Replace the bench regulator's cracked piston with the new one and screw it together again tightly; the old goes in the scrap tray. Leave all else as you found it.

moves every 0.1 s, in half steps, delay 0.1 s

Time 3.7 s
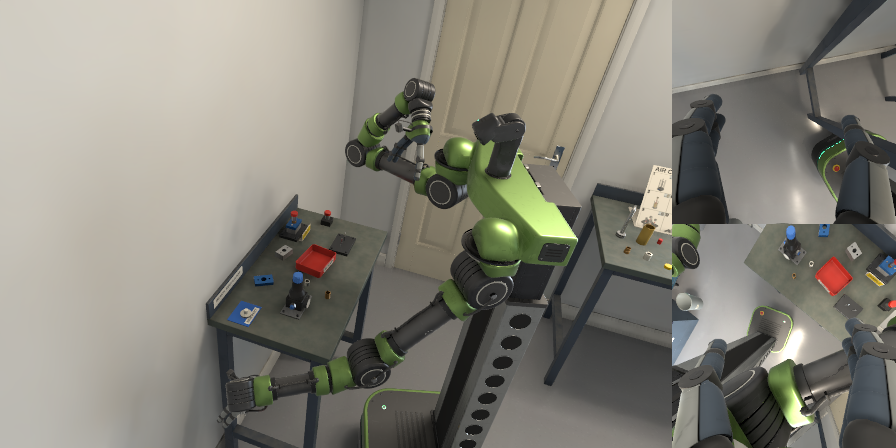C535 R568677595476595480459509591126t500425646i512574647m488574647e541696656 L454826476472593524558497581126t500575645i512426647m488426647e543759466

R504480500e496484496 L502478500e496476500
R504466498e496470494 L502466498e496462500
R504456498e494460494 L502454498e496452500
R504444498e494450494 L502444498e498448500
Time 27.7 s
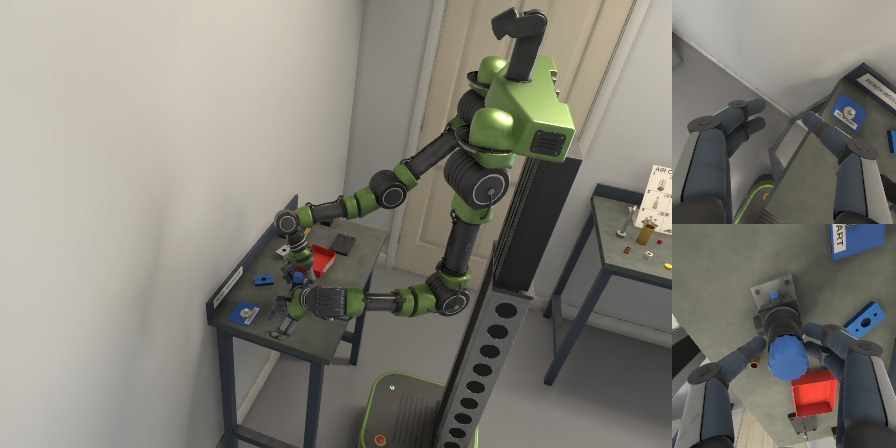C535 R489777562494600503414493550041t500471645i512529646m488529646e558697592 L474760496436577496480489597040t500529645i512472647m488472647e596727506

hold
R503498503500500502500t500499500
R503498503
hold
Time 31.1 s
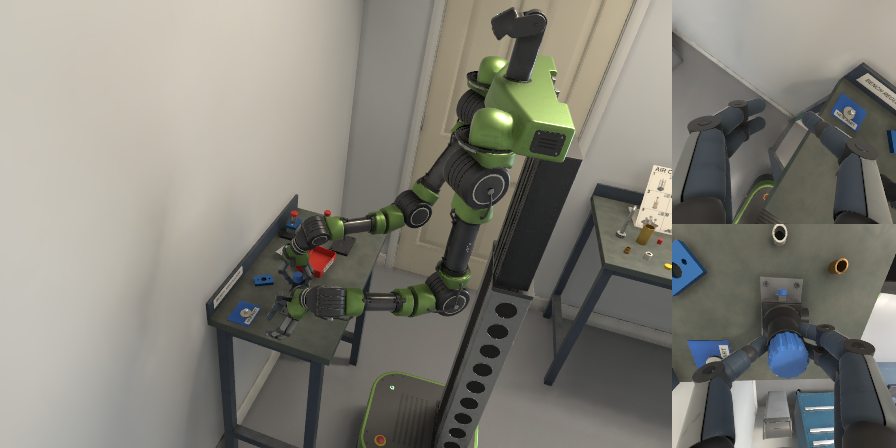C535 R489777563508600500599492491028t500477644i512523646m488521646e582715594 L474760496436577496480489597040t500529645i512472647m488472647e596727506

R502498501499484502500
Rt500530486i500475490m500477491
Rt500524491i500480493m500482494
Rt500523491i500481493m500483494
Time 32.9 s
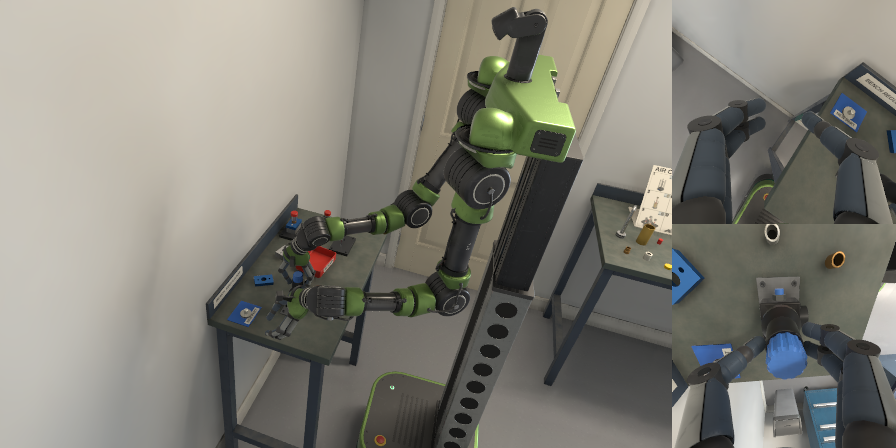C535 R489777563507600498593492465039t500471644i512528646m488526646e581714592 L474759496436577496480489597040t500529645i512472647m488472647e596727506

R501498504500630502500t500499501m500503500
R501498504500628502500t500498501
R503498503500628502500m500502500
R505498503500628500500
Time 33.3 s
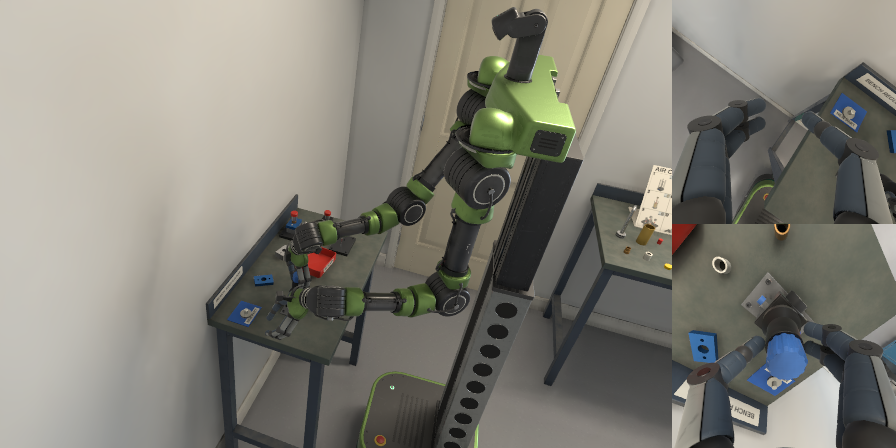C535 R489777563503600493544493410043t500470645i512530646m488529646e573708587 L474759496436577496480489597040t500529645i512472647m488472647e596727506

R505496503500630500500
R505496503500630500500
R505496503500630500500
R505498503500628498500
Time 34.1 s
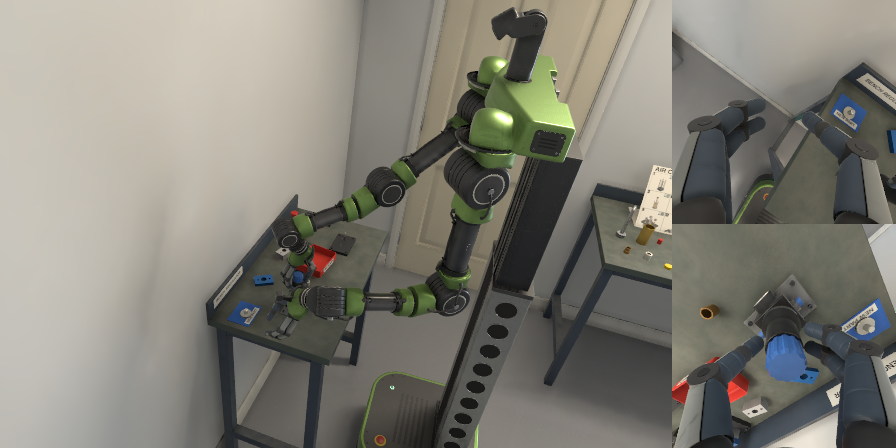C535 R489777563493600497413493451044t500469645i512530646m488530646e554690585 L474759496436577496480489597040t500529645i512472647m488472647e596727506

R506498500498630500500
R506498500498628500500
R504496501498622500500
R504496501498586499500
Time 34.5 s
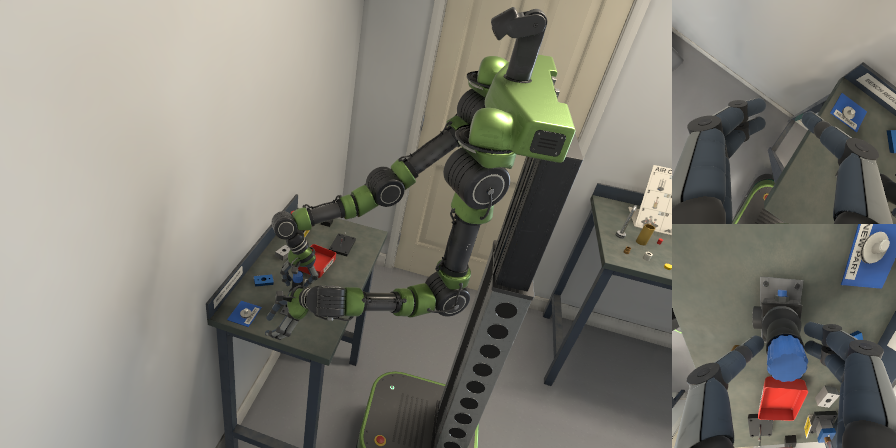C535 R489777563493600503406492534044t500469645i512530646m488530646e557697592 L474759496436577496480489597040t500529645i512472647m488472647e596727506

R504498501498546499500
hold
hold
hold
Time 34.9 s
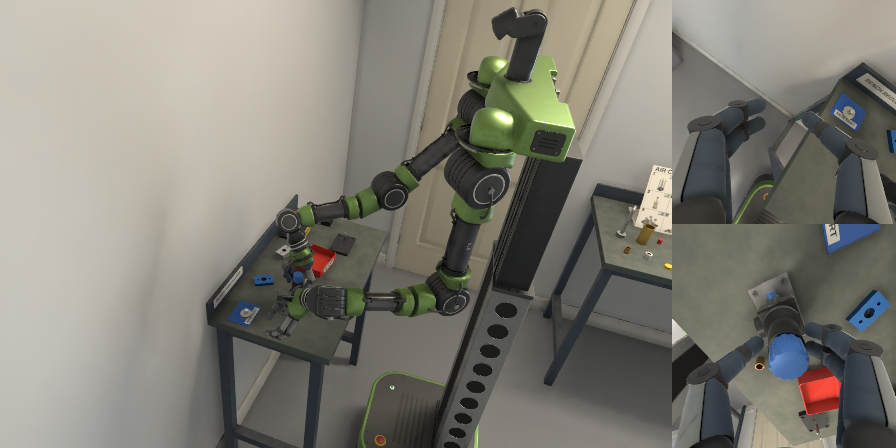C535 R490777563495600504420493559044t500469645i512530646m488530646e559699593 L474759496436577496480489597040t500529645i512472647m488472647e596727506

hold
R505498503t500508500i500492500m500492500
R505498505t500503500i500498500m500498500
Rt500514496i500489497m500489498
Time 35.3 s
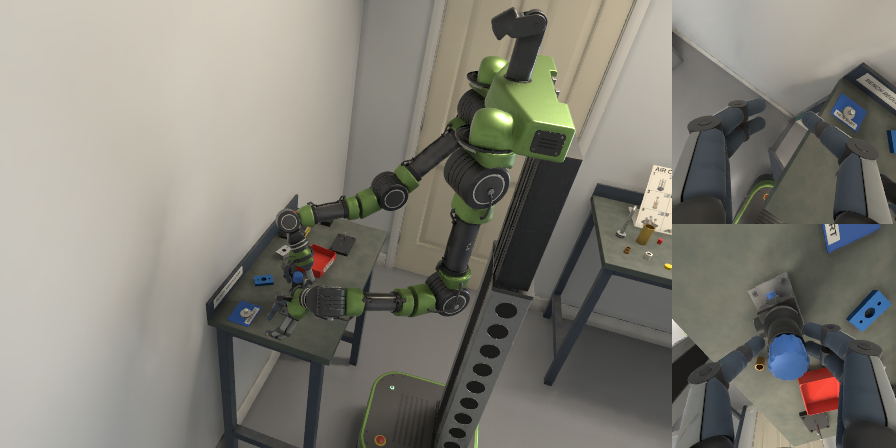C535 R490777563494600504420493559038t500472645i512527647m488527646e560699593 L474759496436577496480489597040t500529645i512472647m488472647e596727506

R503498503500498502500t500504500i500495500m500496500
Rt500499501i500501501
R502498501500494500500t500508498i500493499m500495499
R502498501500484500500t500523491i500483494m500485495
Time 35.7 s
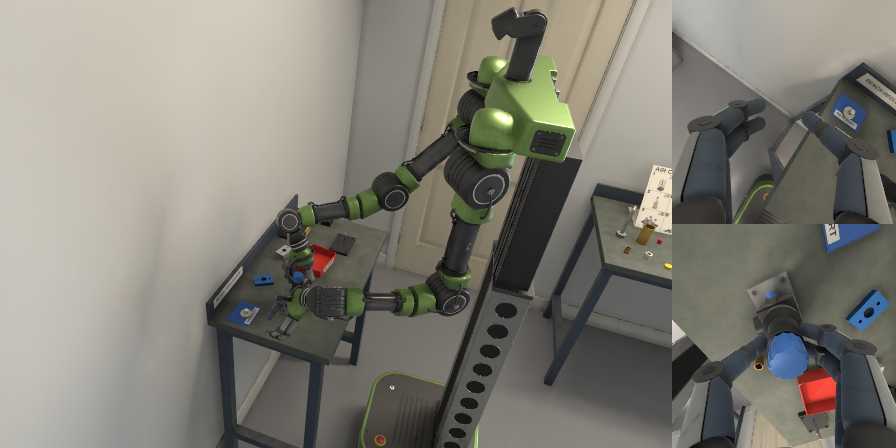C535 R490777563494600504419493558033t500474645i512526647m488524646e560700593 L474759496436577496480489597040t500529645i512472647m488472647e596727506

R503498503500466500500t500526488i500479492m500482493
R501498504500434502500t500523491i500482494m500484495
R501498504500404500500t500525489i500479493m500481494
R501496504502382500500t500528487i500477491m500479492
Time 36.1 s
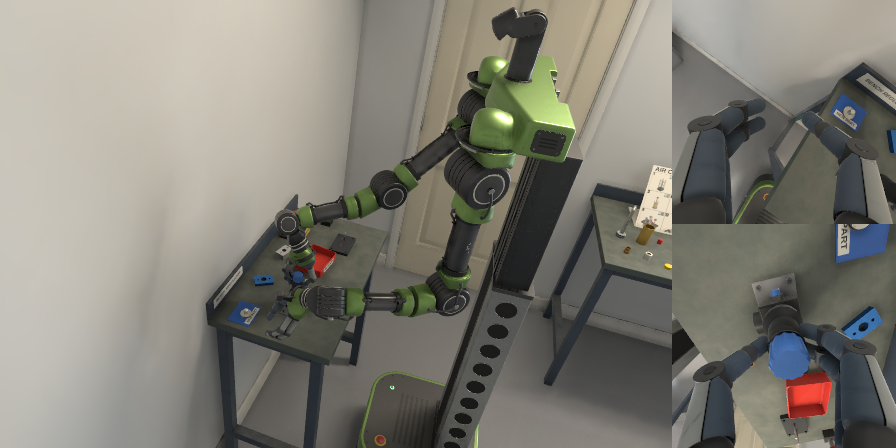C535 R490778563493600503407492537029t500477644i512524646m488522645e558698592 L474759496436577496480489597040t500529645i512472647m488472647e596727506

R501496504502374500500t500531485i500474490m500477491
R500496502502372500500
R500496502502370500500m500477491
R500496502502370500500
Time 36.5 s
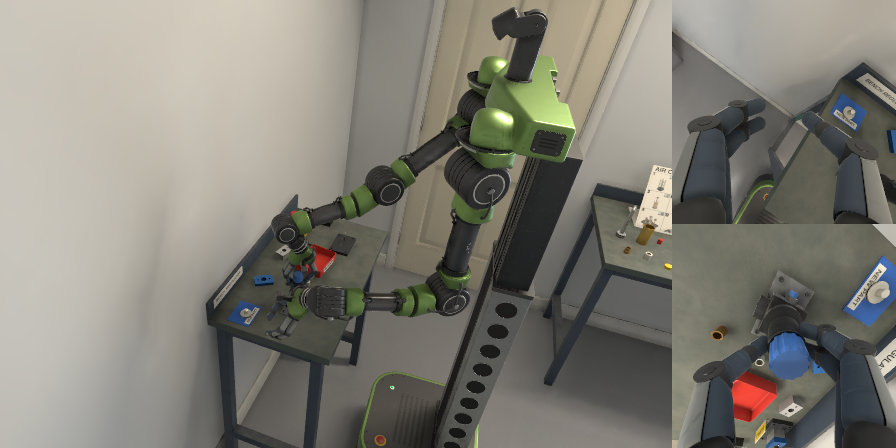C535 R490778564493600498406492467028t500477644i512524646m488522645e554691587 L474759496436577496480489597040t500529645i512472647m488472647e596727506

R500496500502370500500
R500496500502370500500
R500496500502370500500
R502498500500370502500
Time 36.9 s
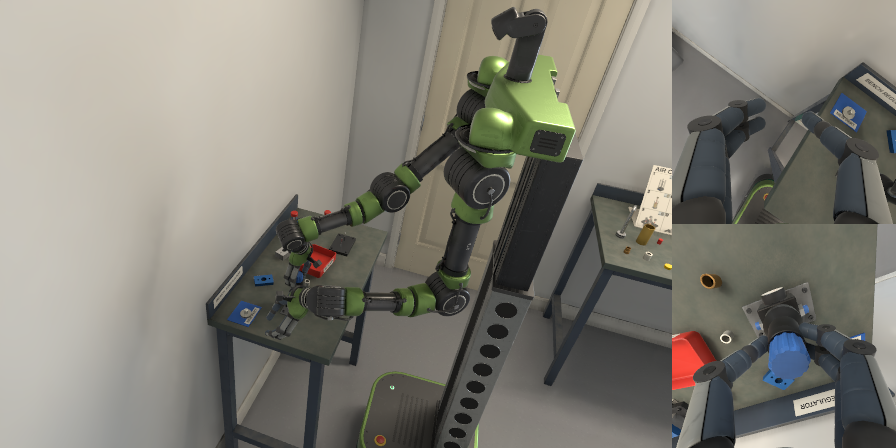C535 R489777564497600494454493411028t500477644i512524646m488522645e558695584 L474759496436577496480489597040t500529645i512472647m488472647e596727506

R502498500500370502500
R503496497500370502500
R503496497502370501500
R503498497502370501500
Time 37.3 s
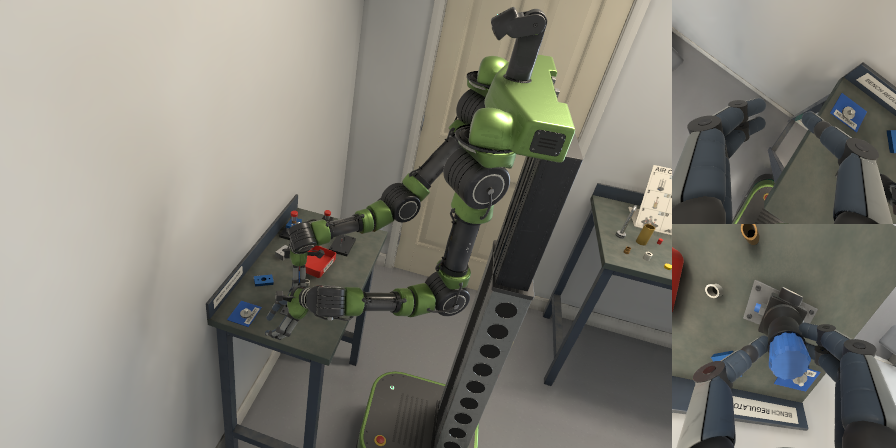C535 R489777563502600493527492404028t500477644i512524646m488522645e569705586 L474759496436577496480489597040t500529645i512472647m488472647e596727506

R506498499502370501500
R506498499500370502500
R506498499500370502500
R506498499500372500500
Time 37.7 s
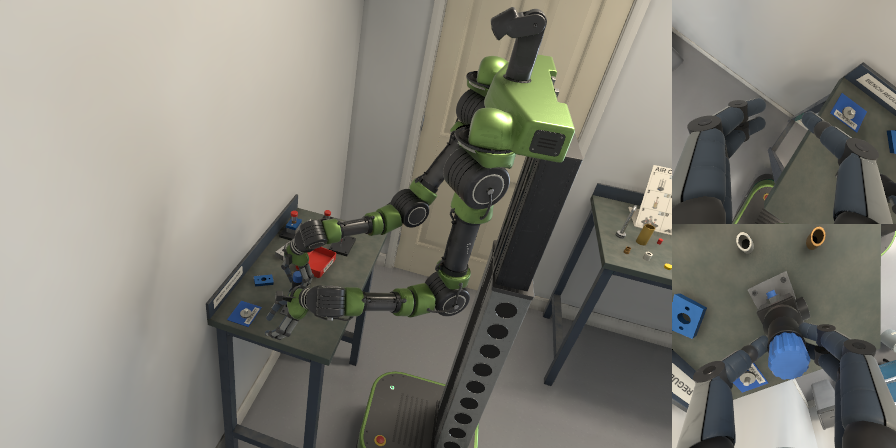C535 R489777563506600497586493449028t500477644i512524646m488522645e578712590 L474760496436577496480489597040t500529645i512472647m488472647e596727506

R506498500500378502500
R506498500499412502500
hold
hold
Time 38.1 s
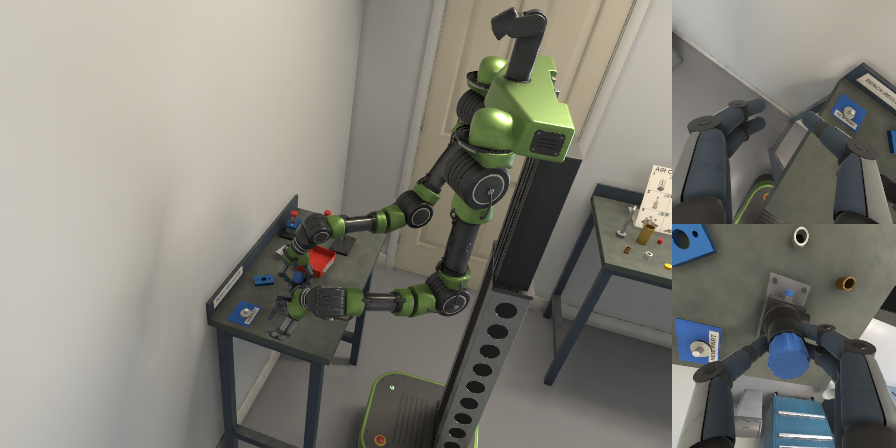C535 R489777563507600501599493509028t500477644i512524646m488522645e583716595 L474760496436577496480489597040t500529645i512472647m488472647e596727506

hold
hold
Rt500524490i500480493m500482494
R505498503500504500500t500508497i500493498m500494498
R505498503500514500500t500499500i500501500m500501500
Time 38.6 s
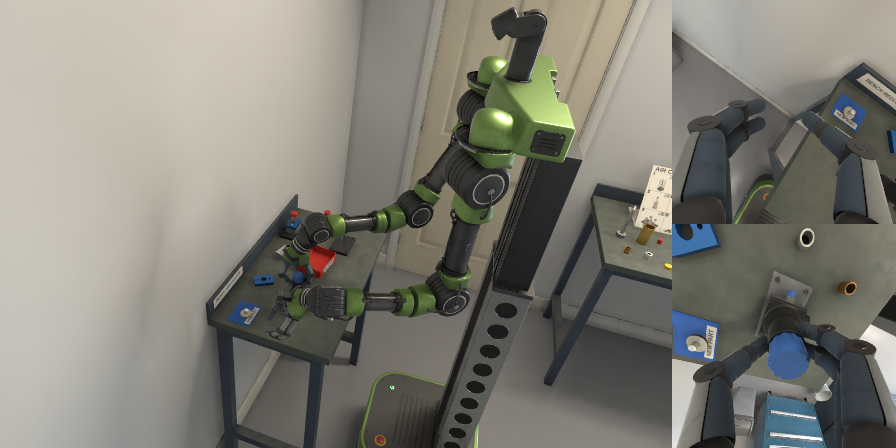C535 R489777563506600501599493513029t500477644i512524646m488522646e584716595 L474760496436577496480489597040t500529645i512472647m488472647e596727506

R505498503500530500500t500498500i500502500m500502500
R505498503500564500500t500498500i500503500m500503500
R503498505500600500500t500497500i500504500m500504500
R503498505500626500500
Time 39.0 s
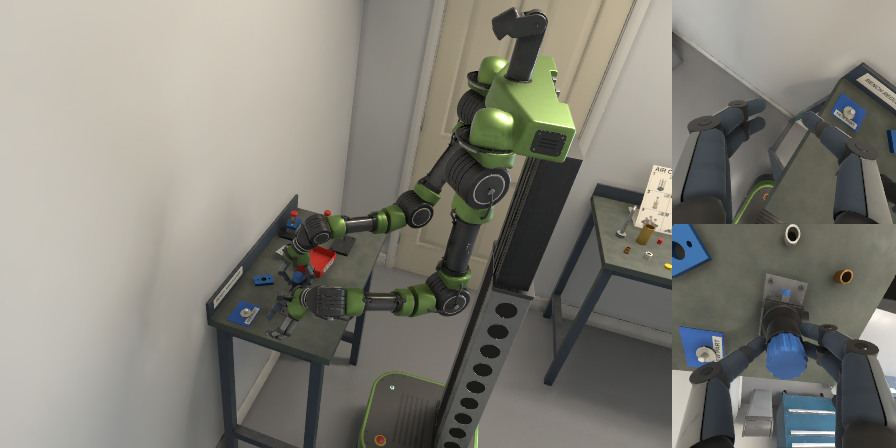C535 R489777563507600499599493490035t500473644i512526646m488525646e583716595 L474759496436577496480489597040t500529645i512472647m488472647e596727506

R501498504500636502500
R500498502500638502500
R500498502500638502500i500501500m500502500
R501496504500638502500t500499500
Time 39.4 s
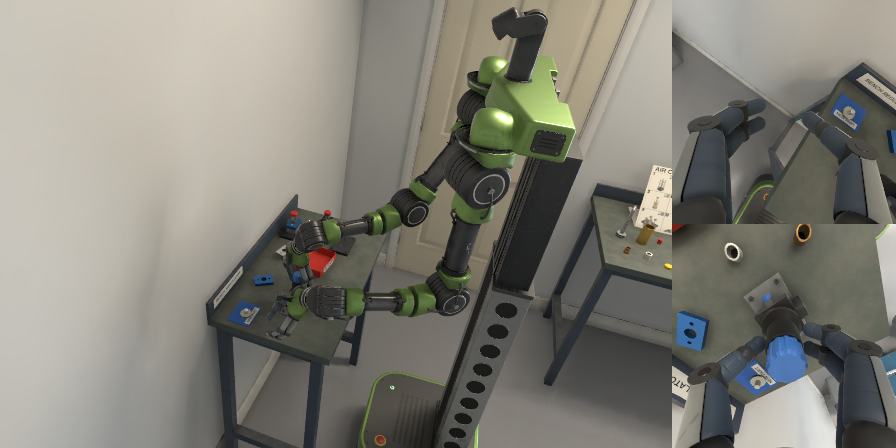C535 R489777563505600494563493423040t500471644i512529646m488527646e577712590 L474759496436577496480489597040t500529645i512472647m488472647e596727506

R503498503500638500500t500498501i500501500m500502501
R503496503500638500500m500502501
R503498503500638500500t500498501
R505496503500638500500
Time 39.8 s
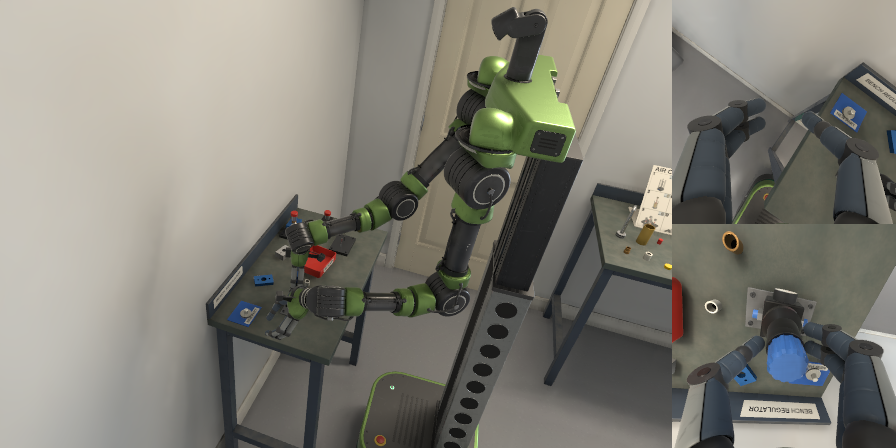C535 R489778563498600493487492401043t500469645i512530646m488530647e566703585 L474759496436577496480489597040t500529645i512472647m488472647e596727506

R505496503500638500500
R507496502500638498500
R505496503500638498500
R507498502500638498500
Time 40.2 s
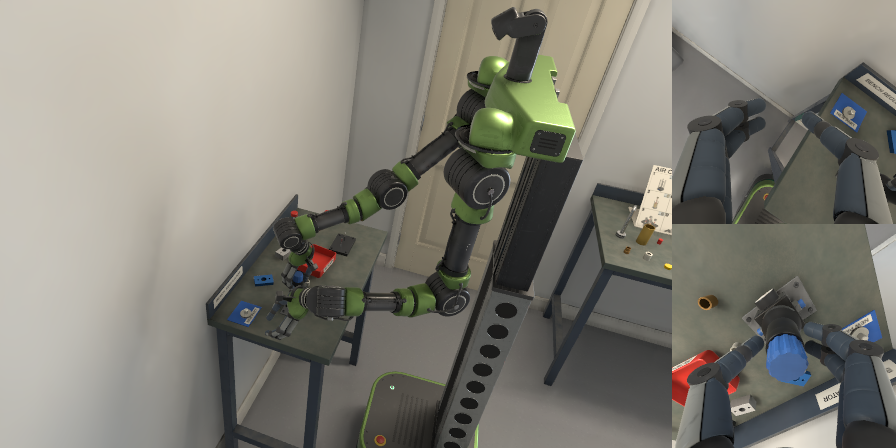C535 R489777563493600496419492441044t500469645i512530646m488530647e556692584 L474759496436577496480489597040t500529645i512472647m488472647e596727506

R505496503500638500500
R507498502500638500500
R506498500498638500500
R506498500498638500500
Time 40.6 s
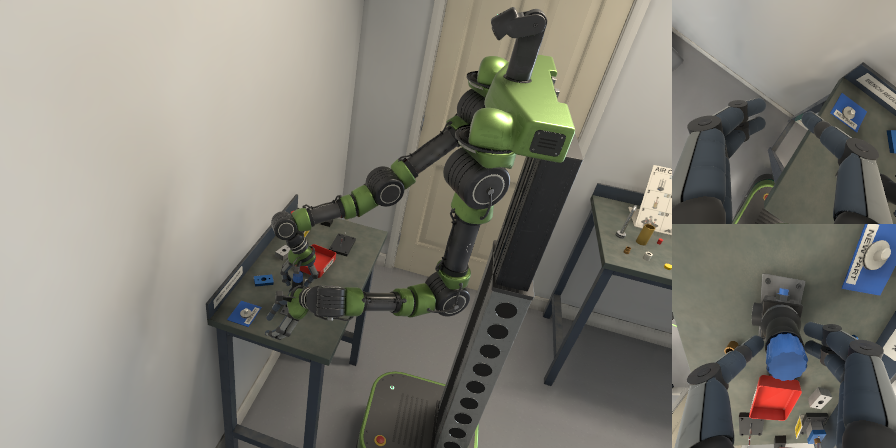C535 R489777563492600502402492518044t500469645i512530646m488530647e555693589 L474759496436577496480489597040t500529645i512472647m488472647e596727506

R504498499498638500500
R504498499498638500500
R504498499498638500500
R504498499498638500500
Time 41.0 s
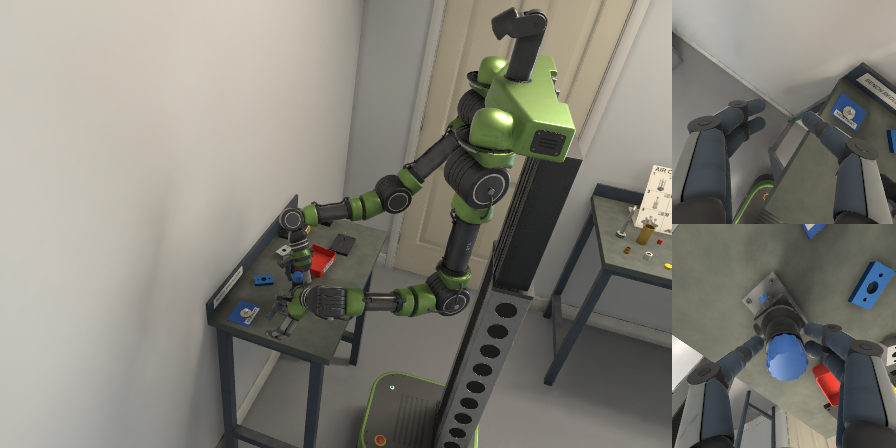C535 R489777563496600507446492583044t500469645i512530646m488530647e563703595 L474759496436577496480489597040t500529645i512472647m488472647e596727506

R504498499498638500500
R502498500499638502500
R502498500499638502500
R502498500499638502500
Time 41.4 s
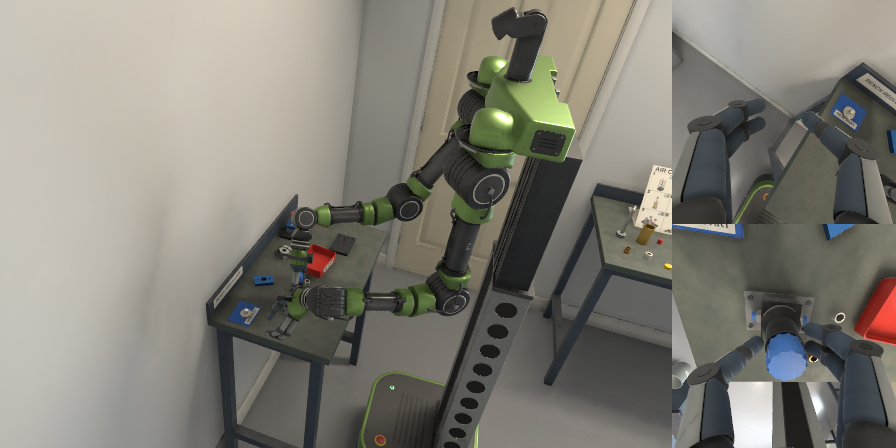C535 R489777563502600508523492597044t500469645i512530646m488530647e575712598 L474759496436577496480489597040t500529645i512472647m488472647e596727506

R500498500497630503500
R500498500497592503500
R500498500499550502500
hold
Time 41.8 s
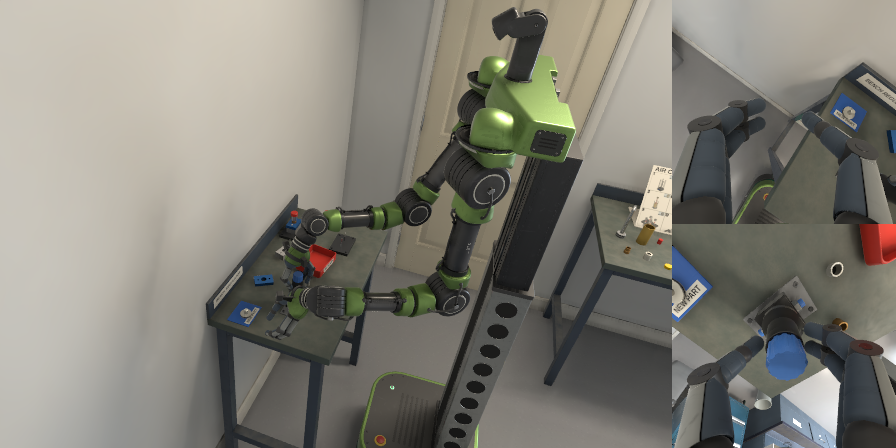C535 R489777563505600504579493561044t500469645i512530646m488530647e582716598 L474759496436577496480489597040t500529645i512472647m488472647e596727506

hold
hold
hold
R504498499t500508500i500492500m500491500
R504498499500498500500t500504499i500498500m500497499
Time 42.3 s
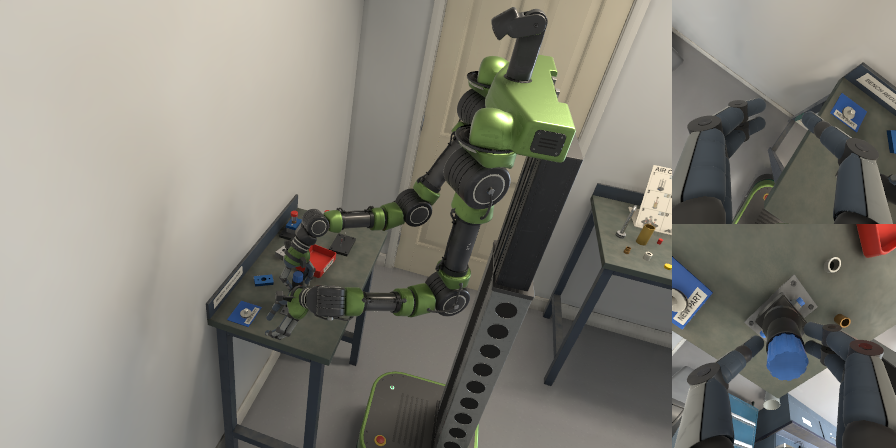C535 R489777563505600504581493558044t500469645i512530646m488530647e583716598 L474759496436577496480489597040t500529645i512472647m488472647e596727506

Rt500515496i500489498m500488497
R502498501500498500500t500500501i500496500m500495500
R502498501500498500500t500498501i500500501
R502498501500494500500t500509498i500493499m500495499
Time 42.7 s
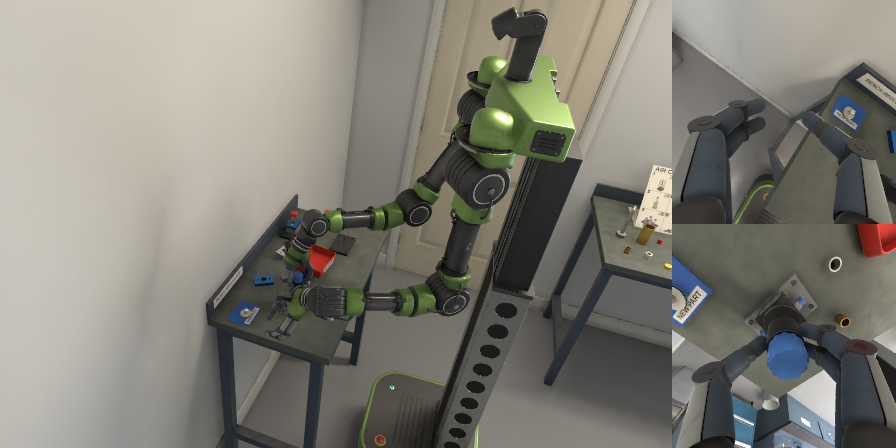C535 R489777562506600505581493558033t500473646i512525647m488523647e583716597 L474759496436577496480489597040t500529645i512472647m488472647e596727506

R502500501500484500500t500524490i500483494m500485494
R502500501500466500500t500535482i500474489m500476489
R504500501500434500500t500533483
R507498502500400500500t500533484i500473489m500475490
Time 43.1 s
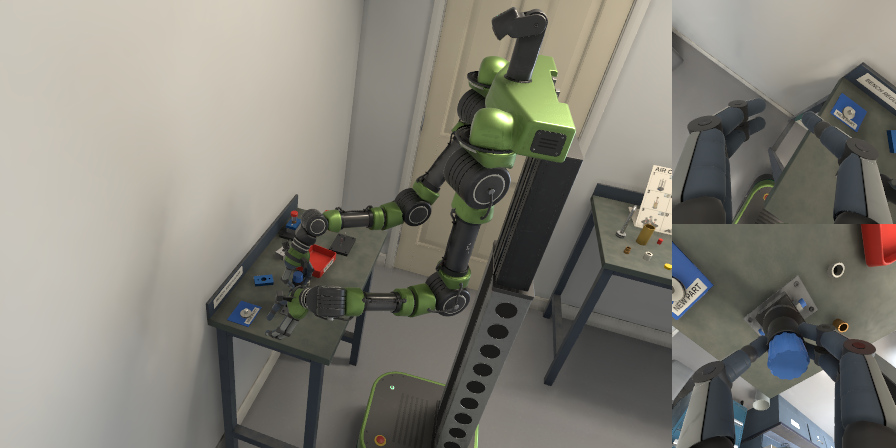C535 R489777562505600505573493568029t500477644i512523646m488522646e582716598 L474760496436577496480489597040t500529645i512472647m488472647e596727506

R507498502500378500500t500532484
R507498502500368500500
R505498503498366499500
R505498503498364499500
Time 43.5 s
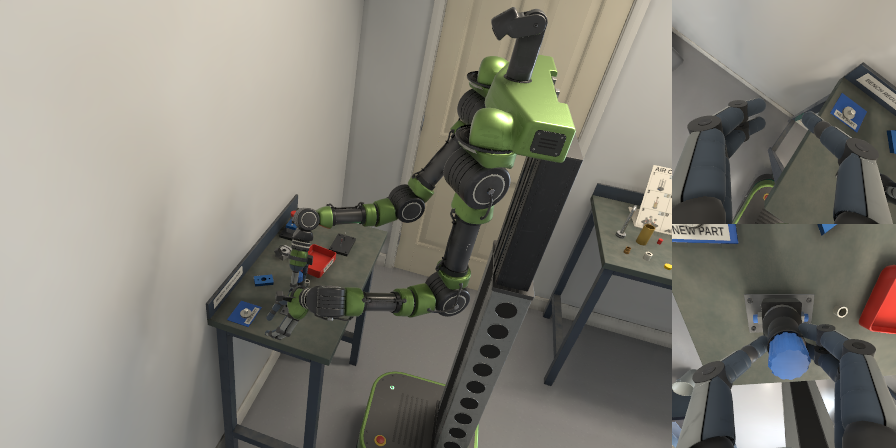C535 R490777562500600508513492599028t500477644i512523646m488522646e576713598 L474759496436577496480489597040t500529645i512472647m488472647e596727506

R505498503500364498500
R503498503500366498500
R503498503501366498500
R503498503500366498500
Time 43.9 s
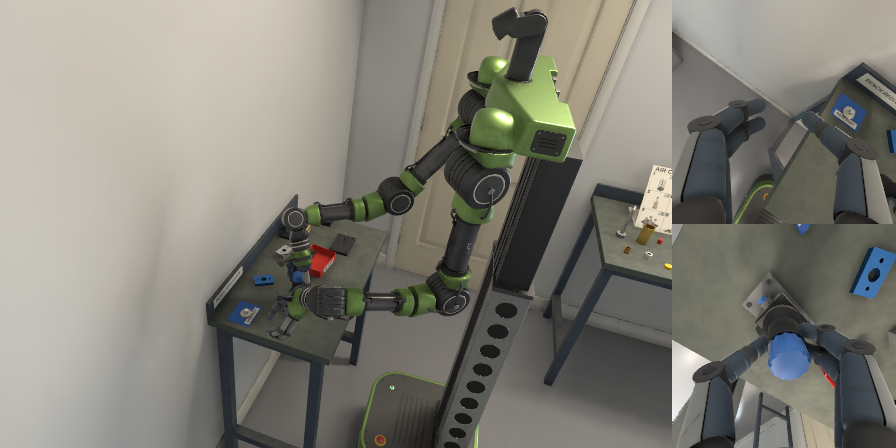C535 R490777563495600506439492579028t500477644i512523646m488522646e566705596 L474759496436577496480489597040t500529645i512472647m488472647e596727506

R503498503501366498500
R501498504501366498500
R501498504502364500500
R501498504502364500500
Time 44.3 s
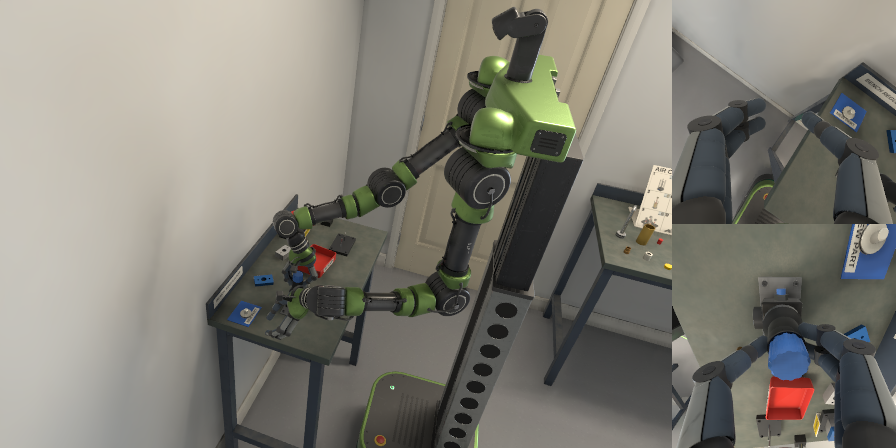C535 R490777563492600501401492513028t500477644i512523646m488522646e556694590 L474759496436577496480489597040t500529645i512472647m488472647e596727506

R500498502502364500500
R500498502502366500500
R500498500502364500500
R500498500502364501500
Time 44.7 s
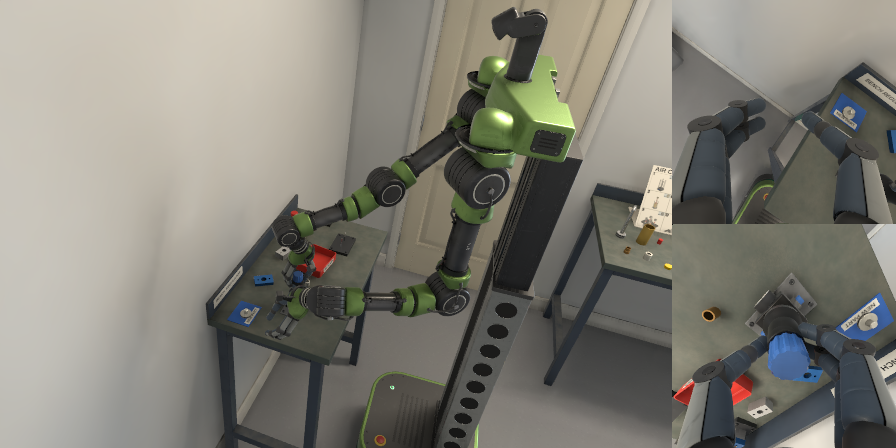C535 R489777564494600495421492439028t500477644i512523646m488522646e554691585 L474759496436577496480489597040t500529645i512472647m488472647e596727506

R502498500502364501500
R502498500502364501500
R501498498502364501500
R501498498502364501500
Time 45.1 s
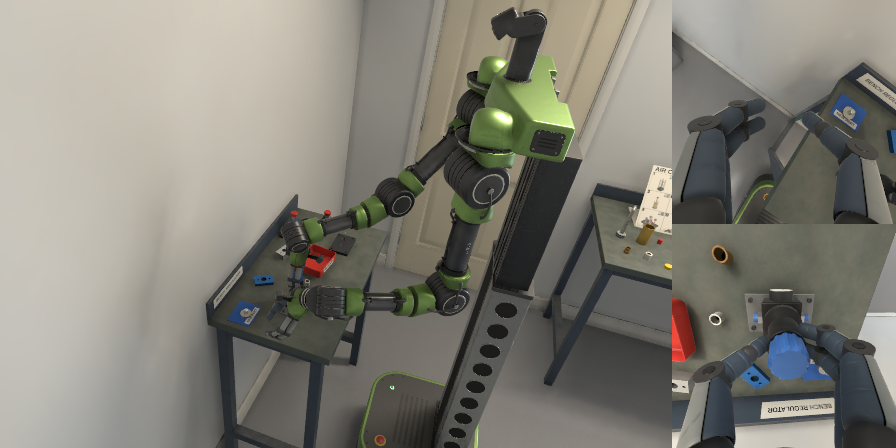C535 R489777563500600492488492401028t500477644i512523646m488522646e563700584 L474759496436577496480489597040t500529645i512472647m488472647e596727506

R503498497503366503500
R503498497501366504500
R503498497501364504500
R505498497500364502500
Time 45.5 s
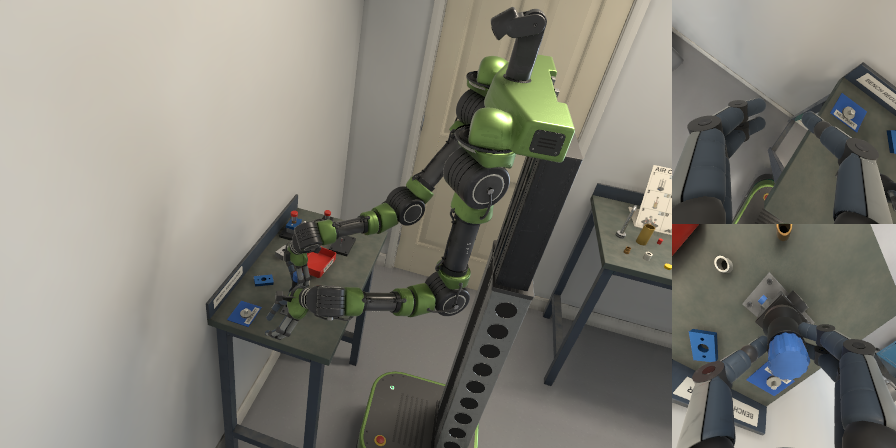C535 R489777563505600494561492421028t500477644i512523646m488522646e574709588 L474760496436577496480489597040t500529645i512472647m488472647e596727506

R506498499500364502500
R506498499500370502500
R504494499499394504500
R504492499499424504500
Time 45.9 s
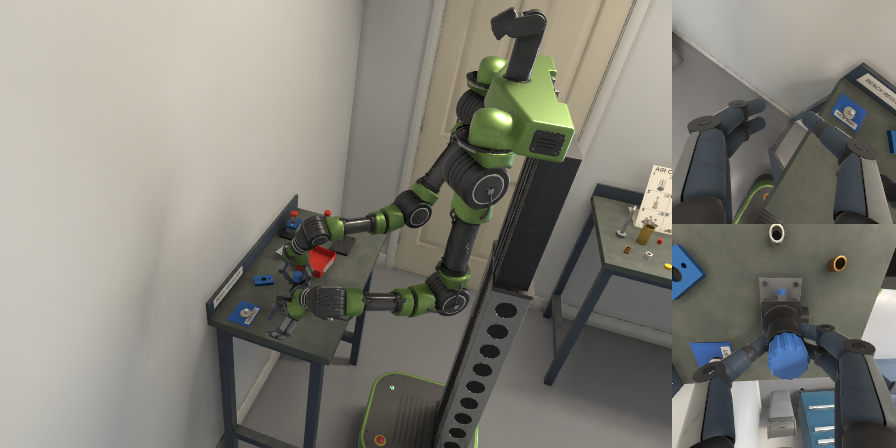C535 R489777563508600500599492487028t500477644i512523646m488521646e581715593 L474760496436577496480489597040t500529645i512472647m488472647e596727506

R504490501499458502500
R502494501499480502500
hold
hold
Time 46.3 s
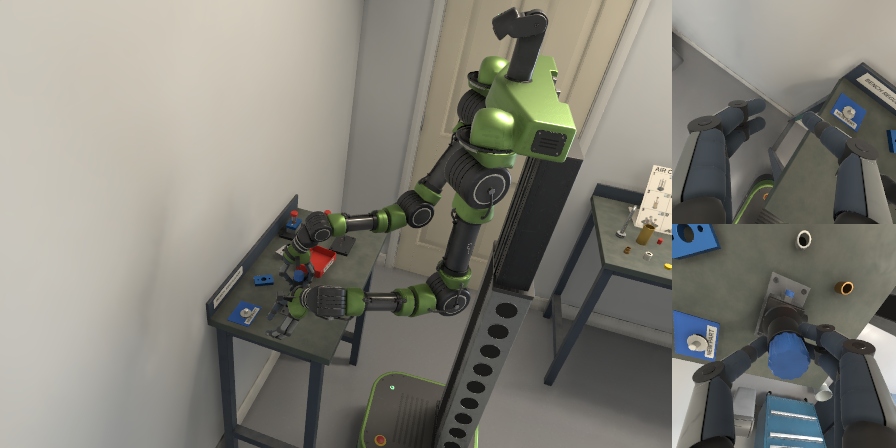C535 R489776563506600501599494513028t500477644i512523646m488522646e584716595 L474759496436577496480489597040t500529645i512472647m488472647e596727506

Rt500531485
hold
R504486501 L507498511
R504468501 L511498528498504500500
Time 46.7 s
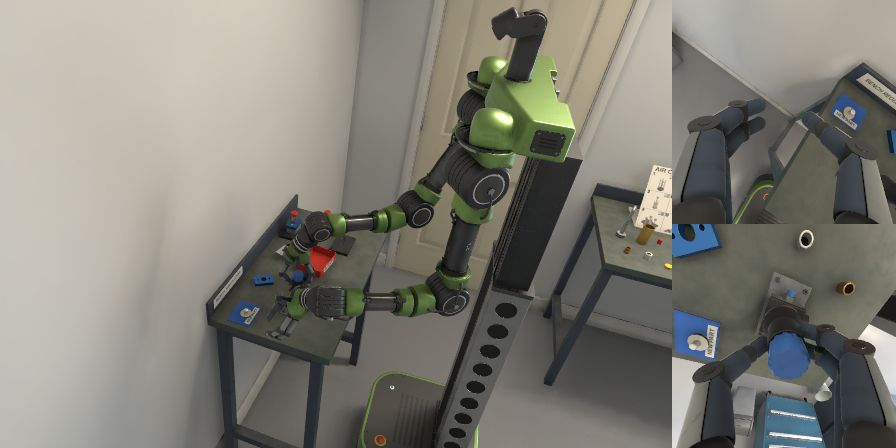C535 R489776563506600501599494513028t500477644i512523646m488522646e584716596 L474759496436577496480489597040t500529645i512472647m488472647e596727506

R502446501 L516500556498508499500
R502430501 L522500581496510499500
R501414504 L526502603496512499500
R502402508500502500500 L531502614494514500500
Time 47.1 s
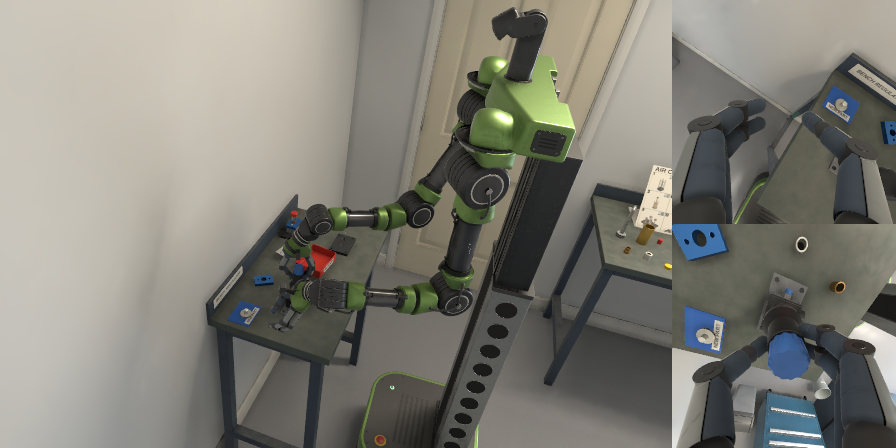C535 R489768563506600501599494513028t500477644i512523646m488522646e584717596 L476760506436577497484490598040t500529645i512472647m488472647e599727506

R502408532499508504500 L531502622496516499500
R500430568499518513500 L533502624496516499500
R501456603499526519500 L533504624496516499500
R500472624500532523500 L533502624494516500500
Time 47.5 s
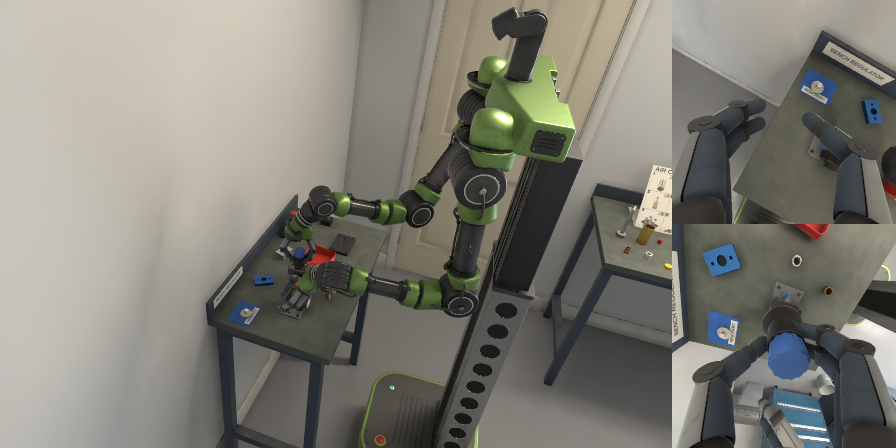C535 R489754569502600500600498507028t500477644i512523646m488522646e584717597 L481761526437577500492494600040t500529645i512472647m488472647e604726505

R500482632498534525500 L533502624494516500500
R498486632498534525500 L531502624495518497500
R498488632498534525500 L530504618495516497500
R498488630500534525500 L527502609496516499500
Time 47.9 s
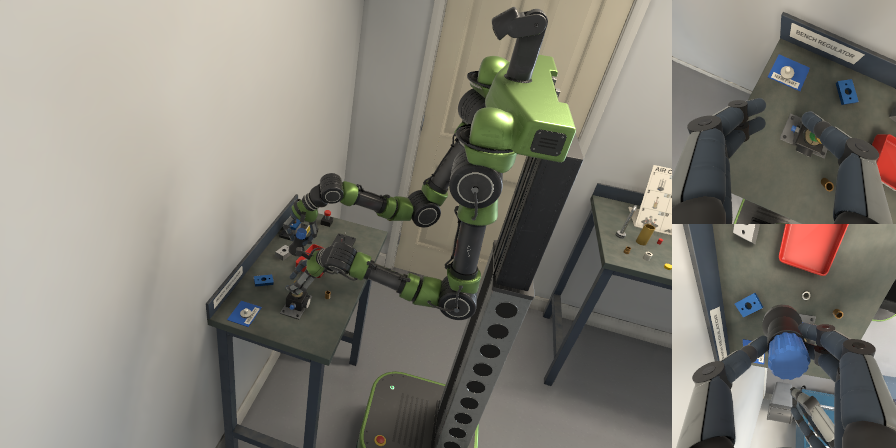C535 R488751591487599500598512487028t500477644i512523646m488522646e593721604 L486761547438578503502498600040t500529645i512472647m488472647e604726502

R498488630500534527500 L525502591496512499500
R497488629500534527500 L519500567498510499500
R500488630500534527500 L513500544
R500488630498536525500
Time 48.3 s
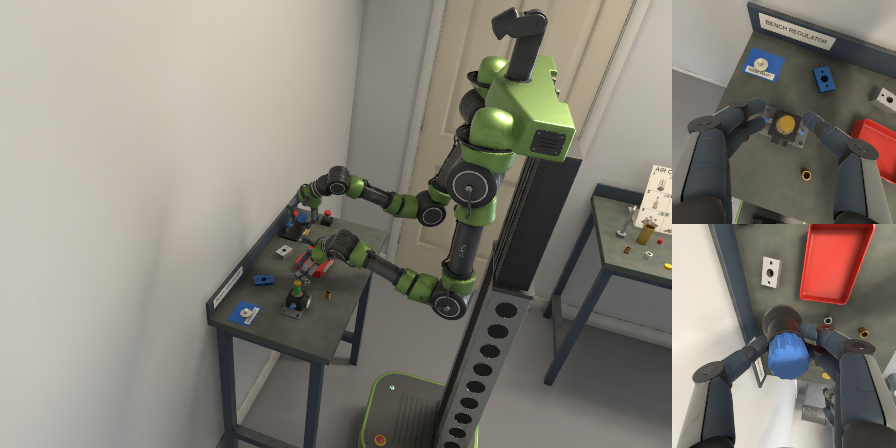C535 R486749614473596503591527468028t500477644i512523646m488522646e600724609 L490762562438579505508501600040t500529645i512472647m488472647e599726502

R497488629498536525500
R497488629498534525500
R497488629500534527500
R497488629500534527500
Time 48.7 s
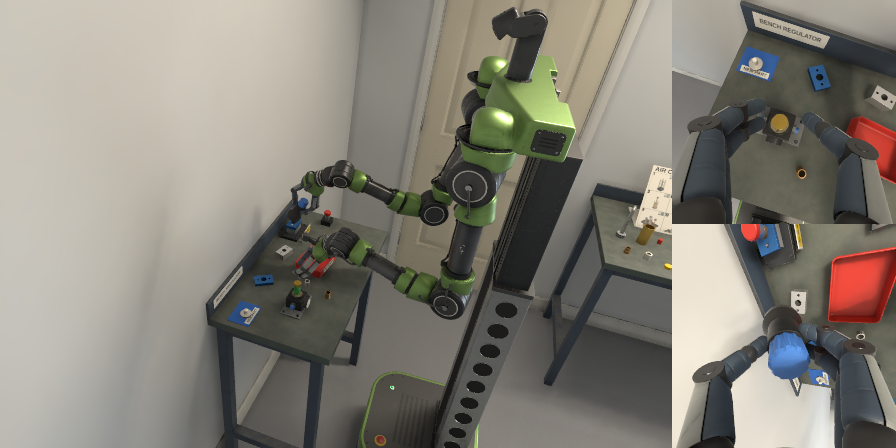C535 R485747636460591508578538450028t500477644i512523646m488522646e604725613 L490762564439579505509500600040t500529645i512472647m488472647e599727502

R497488620500532525500
R498490606499530521500
R499490585500524516500
R499492562501518512500
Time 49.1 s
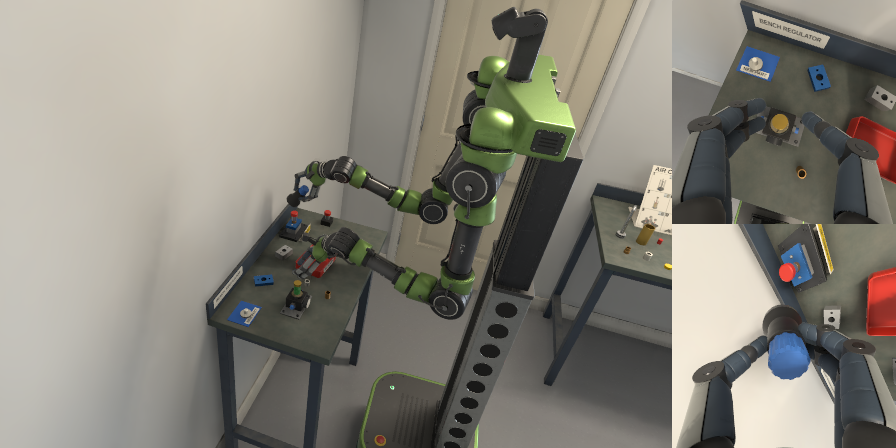C535 R484745656450585516561547437028t500477644i512523646m488522646e605725615 L490762564439579505509500600040t500529645i512472647m488472647e599727502

R501494539500512508500
R503496520501506504500
hold
hold
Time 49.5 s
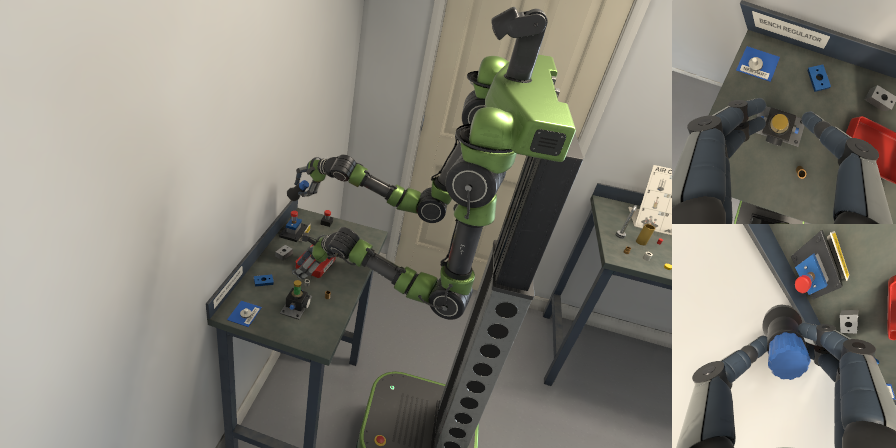C535 R484745663448583520554550433028t500477644i512523646m488522646e604724617 L490762564439579505509500600040t500529645i512472647m488472647e599727502

hold
Rt500531486m500474489
hold
R501498496
hold
R501498496
hold
